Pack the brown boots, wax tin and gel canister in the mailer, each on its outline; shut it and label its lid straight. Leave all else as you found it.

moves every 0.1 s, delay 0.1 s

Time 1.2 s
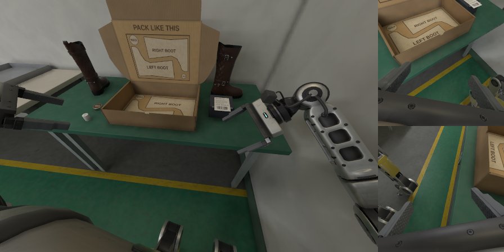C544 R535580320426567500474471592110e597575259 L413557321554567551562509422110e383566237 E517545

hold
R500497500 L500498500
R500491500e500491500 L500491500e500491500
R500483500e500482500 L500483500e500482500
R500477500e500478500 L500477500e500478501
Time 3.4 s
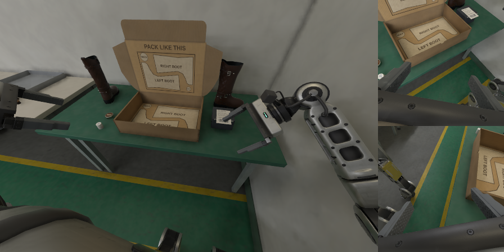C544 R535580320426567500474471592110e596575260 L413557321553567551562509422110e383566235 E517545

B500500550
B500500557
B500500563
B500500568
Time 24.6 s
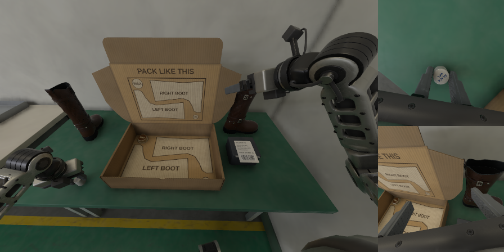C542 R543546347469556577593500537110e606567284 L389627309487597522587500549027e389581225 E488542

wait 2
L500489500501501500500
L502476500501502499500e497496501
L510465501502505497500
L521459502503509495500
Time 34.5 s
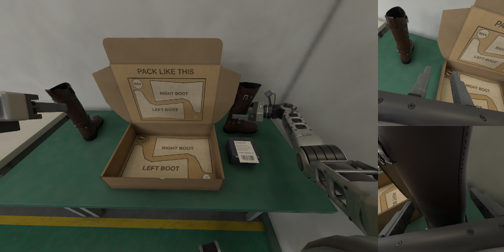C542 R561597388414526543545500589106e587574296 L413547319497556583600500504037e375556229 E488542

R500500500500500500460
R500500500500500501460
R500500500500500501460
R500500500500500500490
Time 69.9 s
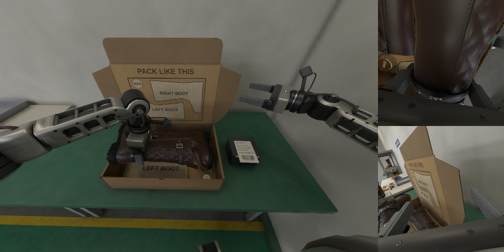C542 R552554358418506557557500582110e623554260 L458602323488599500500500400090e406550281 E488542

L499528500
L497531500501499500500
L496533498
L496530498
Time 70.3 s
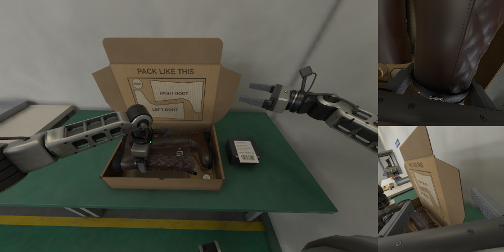C542 R552554358418506557557500582110e624554260 L457616323488599500500501400090e406556279 E488542

L496523499
L497516499
L499513500
L499511500
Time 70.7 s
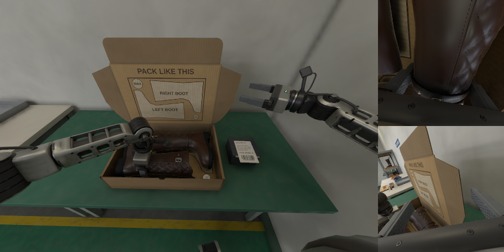C542 R552554358418506557557500582110e624554260 L456625322488599500500500400090e407560278 E488542

L500506500
hold
hold
hold
L500500499499500499511
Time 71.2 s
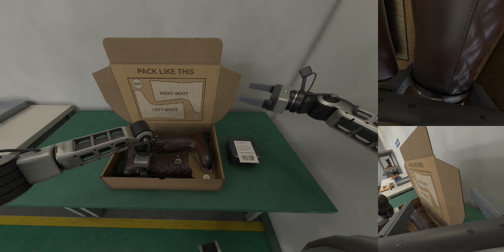C542 R552554358418506557557500582110e623554260 L456626322488599501500501400090e407561277 E488542

hold
hold
hold
L500494500
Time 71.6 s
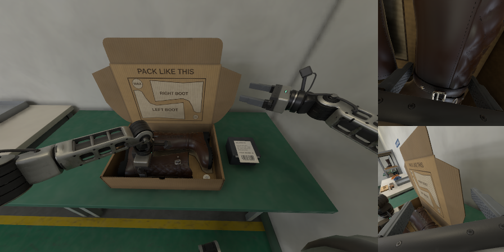C542 R552554358418506557557500582110e623554260 L456626322488599500500501400101e407561277 E488542

L500483500
L500471501
L500463500
L499461501502499495500
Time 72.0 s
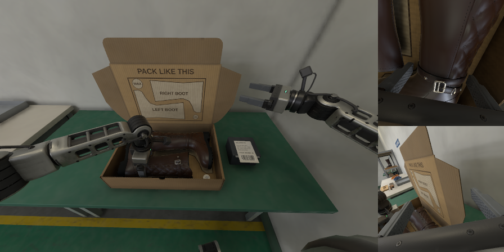C542 R552554358418506557557500582110e623554260 L456617322488599501500501400101e405556278 E488542

L496464504504497487500
L489467508505496480500
L483467512506495476500
L477468515507494474508
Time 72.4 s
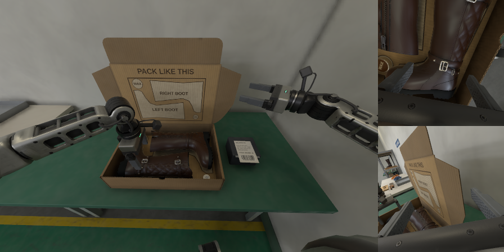C542 R552554358418506557557500582110e623554260 L452601325510599507506506400101e393552270 E488542

L472469517508493473500
L468470519508493472500
L466471521508494472500
L465471522509493472500
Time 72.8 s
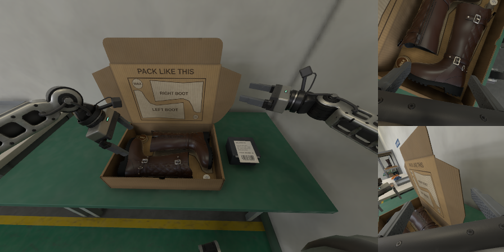C542 R552554358418506557557500582110e623554260 L440588333548585521520513403109e383552255 E488542

L464472522509493472500
L463472521508493472500
L463472522508494472500
L464473522508494473500
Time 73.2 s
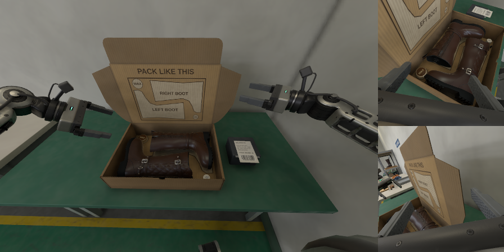C542 R552554358418506557557500582110e623554260 L423575342575555537536513408109e382556251 E488542

L465474522508494473500
L467475522508494475500
L470476522507494478500
L476479521505495481500
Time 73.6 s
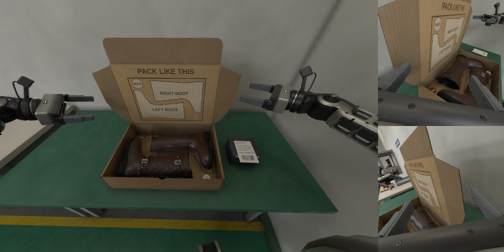C542 R552554358418506557557500582110e624554260 L408564352586517548548507412109e387558259 E488542

L484483520504496484500
L493487517504497487500
L500491513503497490500
L502495509501498494500
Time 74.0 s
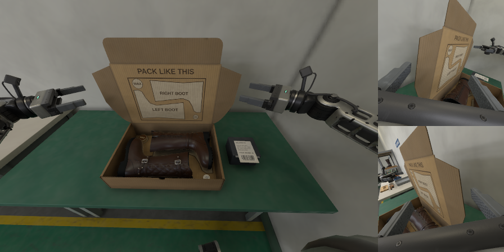C542 R552554358418506557557500582110e623554260 L402556359584494553553502415109e394555269 E488542

hold
hold
L500501500500500500500
hold
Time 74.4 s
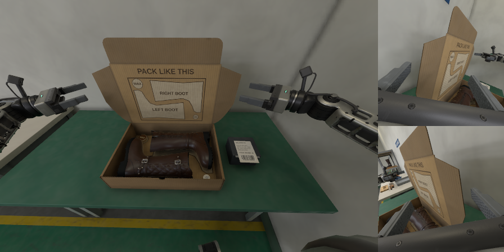C542 R552554358418506557557500582110e623554260 L403555361584491554554500416109e395555270 E488542

L501500500
hold
hold
R492500506502500503500 L504500503502500498500
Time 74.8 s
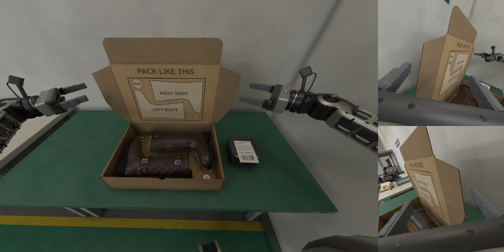C542 R552554358418506557557500582110e623554260 L403556361584491554554500416109e395555270 E488542

R484501512504500504500 L510500507503500495500
R488500510503500503500 L515499511504500493500
R495500504 L518498511504500494500
R491500506 L518496511503500496500
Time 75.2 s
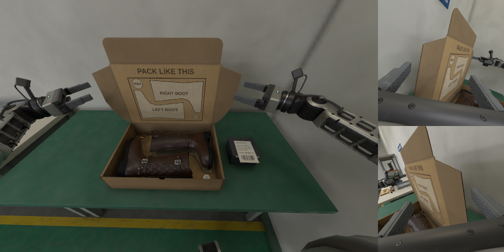C542 R548554362418500557557500582110e621559264 L408555364583482553554500416109e399557273 E488542

R483500512 L516496511
R482500513 L513497510
R487500509 L511497507
R493500504 L507498503
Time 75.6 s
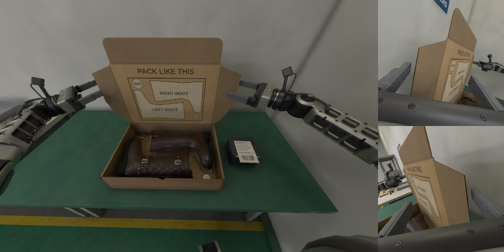C542 R542554366418500557557500582110e618561269 L414554368582479553554500416109e402557275 E488542

hold
hold
R500500500501500501460 L499499500500500500460
R500500500501500501460 L500499500500500500460
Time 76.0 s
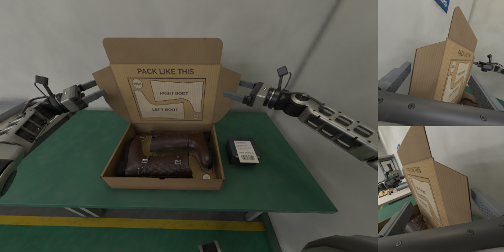C542 R540554367418500557557500582110e617561271 L416554369582479553554500416109e402557276 E488542

R500500500500500500460 L501500500500500500460
R499500500499500500460 L501501500500500500460
R500500500500500500460 L500500500500500500460
R499500499500500500468 L502499500500501500465
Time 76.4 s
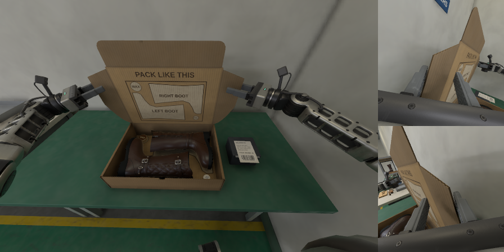C542 R540554367418500557557500582023e617562271 L415554369582479554555500416025e402557276 E488542

hold
hold
L495501500499497500500
R503502500499506500500 L496502499499494500500
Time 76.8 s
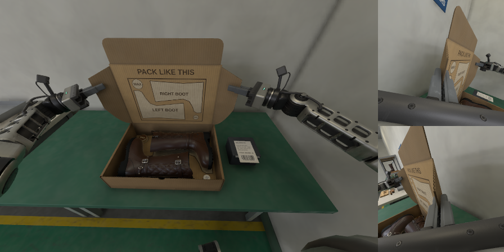C542 R539554366417499556556499583002e617562271 L417553369583479552553501415002e402558275 E488542

R502502499499511500500 L497502498499490500500
R500502498499515500500 L498502497499485500500
R498502497499518500500 L499502496499482500500
R497501496499519500500 L501502495499480500500
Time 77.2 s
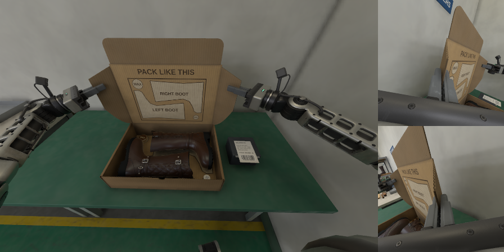C542 R538554365427499568568499573002e620556269 L418553368574479564565501424002e396570262 E488542

R497501496499519500500e506473506 L502502494499480500500
R496501496499519500500 L502502494499480500500
R496501497499519500500 L503502495499481500500
R495501497498519500500 L504502496499481500500
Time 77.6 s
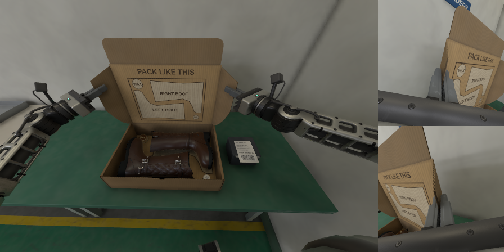C542 R536554363449498586586500551002e620551273 L420553366553479582584500446002e393577248 E488542

R494501498498519500500 L504502496499480500500
R494501498499519500500 L505502497499480500500
R493501498499518500500 L505502497500481500500
R493502497499518500500 L505502496500482500500e494493499
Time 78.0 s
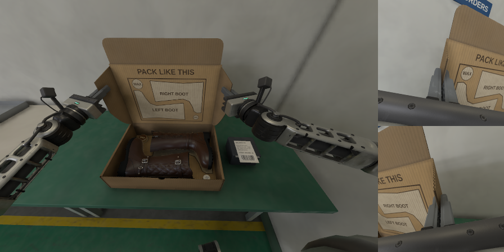C542 R533554362472499596596500528002e614559279 L423553364531479593595500468002e391578244 E488542

R492503495499518500500 L506503494499482500500e499498502
R492505490500516501500 L505505488499483500500e502503500
R493508483501513501500 L505509482499487500500
R496514474501507501500 L503515473497493499500
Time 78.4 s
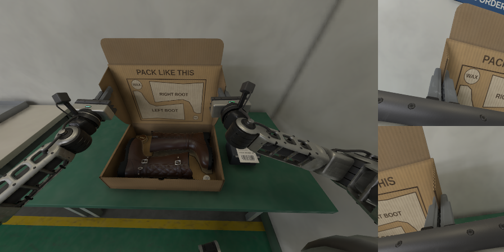C542 R530554358501495600600500499002e596575288 L426554360502476597600500498002e392579243 E488542

R498520466502502501500 L501521466497498499500
R499526464502500501500 L500527464
R499530465502500501500 L500531465
R499534468501500501500 L500535468
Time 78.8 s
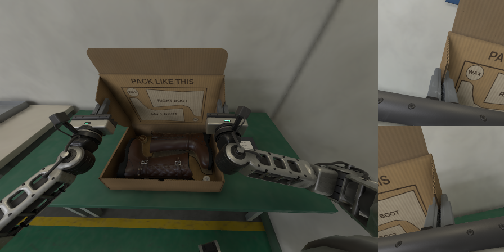C542 R529561344506486599600501494003e596582280 L426561346498475597600499502003e391583229 E488542

R499537471501499501500 L500538471496501500500
R500540475501499501500e503508482 L500540474496501500500e499500471
R499541479500499501500 L500541478e499498477
R499535485499499501500 L500536485e500498484
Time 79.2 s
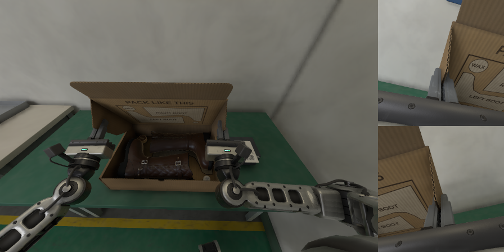C542 R528574331506476597600502495003e597586273 L426574333499474596600498501003e392584216 E488542

R500528492498499500500 L501528491496500500500e500499490
R500518498 L501518497e500499496
R500511501 L501511501
hold
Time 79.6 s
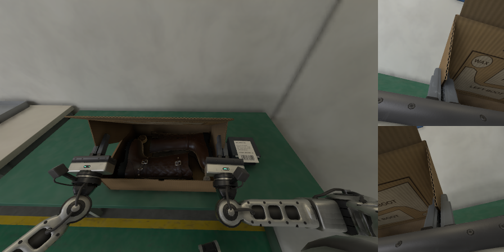C542 R528582327505473596600503495003e597587270 L426582329498473596600497501002e393585214 E488542

hold
L500501501500500500500
hold
hold
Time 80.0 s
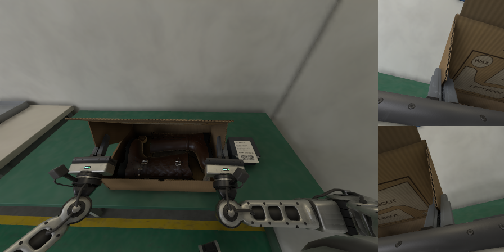C542 R528582327505474596600503495002e597587270 L426582329498473596600497501002e393584213 E488542

hold
L500500502500500500528
hold
hold
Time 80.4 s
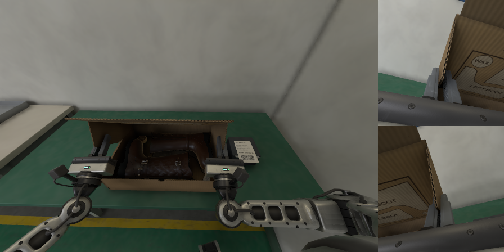C542 R528582327505474597600503495002e597587270 L426582329498473596600497501030e393584213 E488542

hold
L500501500499500500500
L501506491496500500500
L501510480496500500500
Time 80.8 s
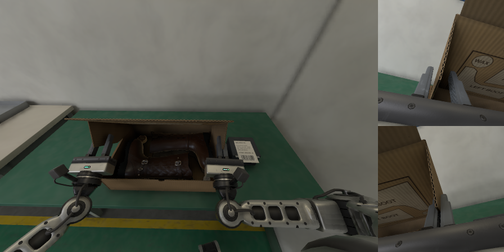C542 R528582327505474596600503495002e597587270 L426583327498476597600497501030e392584212 E488542

L500512469498501500500
L499512463499501500500
L495510474496502499500
L490508492492504496500
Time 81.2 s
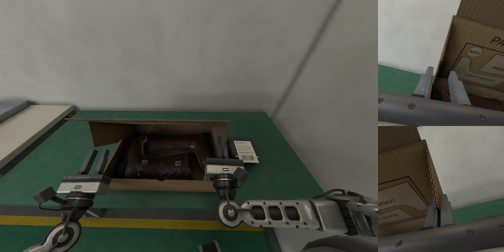C542 R528582327505474596600503495002e597587270 L425588314500480598600497499030e388576203 E488542

L484511505487506493500
L479517510482507491500
L475520512478508490500
L473521513476509488520
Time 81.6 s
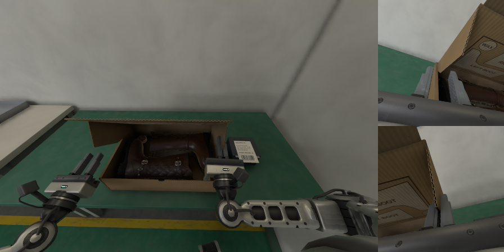C542 R528582327505474596600503495002e597587270 L416594317510505599598483491030e379563205 E488542

L471518514474509486500
L471513514473508485500
L476505512477506486500
L483498508482505488500
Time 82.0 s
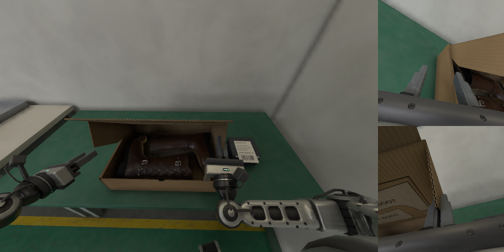C542 R528582327505474596600503495002e597587270 L405600323526536589590458491050e374550210 E488542

L486493506483505488500e495482513
L490485504480505486500e497488510
L494478502477506483500e498495511
L498472499475506480500
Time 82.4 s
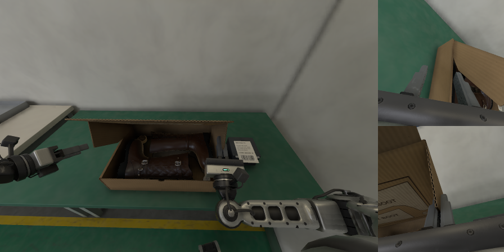C542 R528582327505474596600503495002e597587270 L400593325542553573579438500050e372544215 E488542

L503469497473507478500
L507467494473507476500
L510467492474508475500
L510467491475509475500
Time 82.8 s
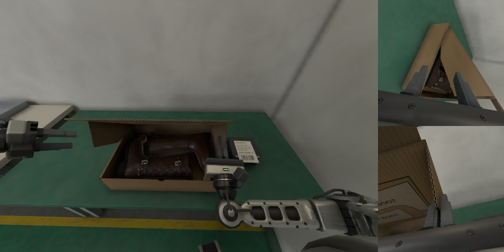C542 R528582327505474596600503495002e597587270 L402578322569557545553418522050e373548226 E488542

L511467490475509475500
L511468489476509474500
L511469489477509475500e507502527
L510472489479509476500e506501522
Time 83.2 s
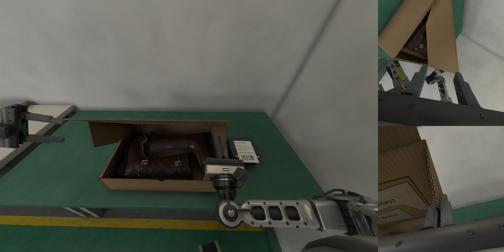C542 R528582327505474597600503495002e597587270 L406566318589540520528415544050e375550236 E488542

L510473490481508478500
L511474491483508480500
L514476491486507482500
L523481492492504486500
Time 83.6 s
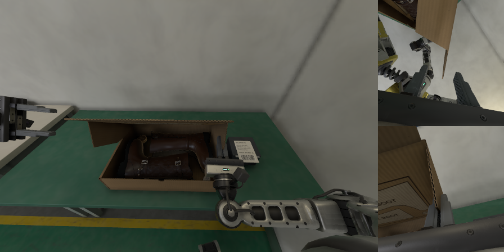C542 R528582327505474597600503495002e597587270 L412552313600509500507425566050e378552244 E488542

L531487494497502490500
L534494496
L533499499
L527500500
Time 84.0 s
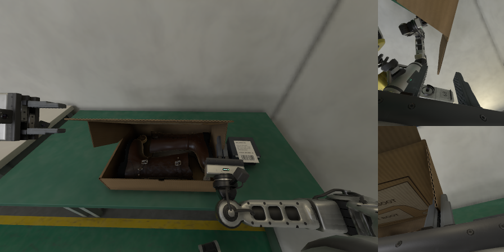C542 R528582327505474597600503495002e597587270 L426549311600500498502427568050e377554241 E488542

L520501501
L511501501
hold
hold
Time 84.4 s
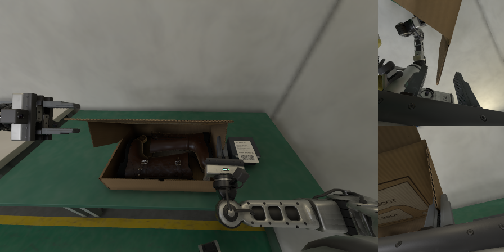C542 R528582327505474597600503495002e597587270 L431549311600500498502427568050e377555240 E488542

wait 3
L499501502
hold
hold
R500500501500500500500
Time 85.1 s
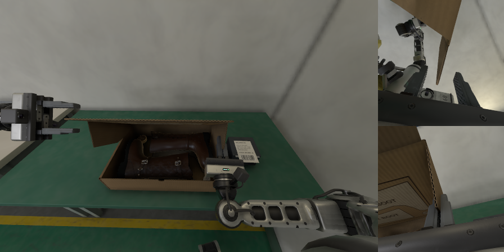C542 R528582327505474597600503495002e597587270 L431549311600500498502427568050e377555241 E488542

hold
R500500501
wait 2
R500500500
hold
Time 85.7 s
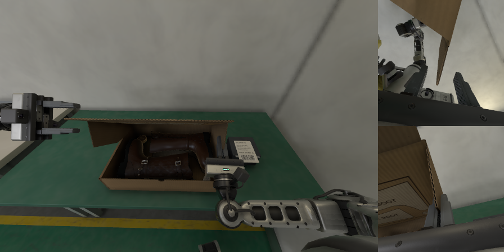C542 R528582327505475597600503496002e597587270 L431549311600500498502427568050e377555240 E488542

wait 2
R500500500500500500528 L500500500500500500460
L500500500500500500460
L500500500500500500460
L500500500500500500488
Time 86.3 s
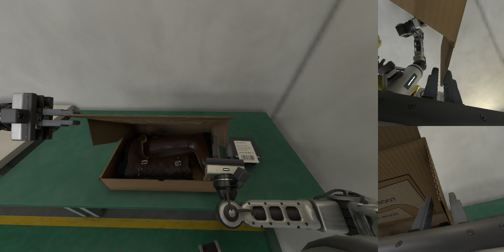C542 R528582327505475597600502496030e597587270 L431549311600500498502427568002e377555240 E488542

R500501499500499500510 L500501500
R499505493499495500500
R499508486500491500500
R499509477503487501500
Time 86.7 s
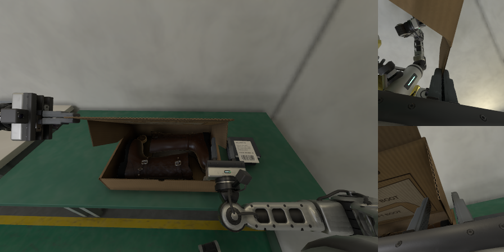C542 R528584323498475597600503503040e600585268 L431549311600500498501427568002e377555240 E488542

R500508473504485501500
R504506476502487503500
R509506484498490506500
R519506496491495511500
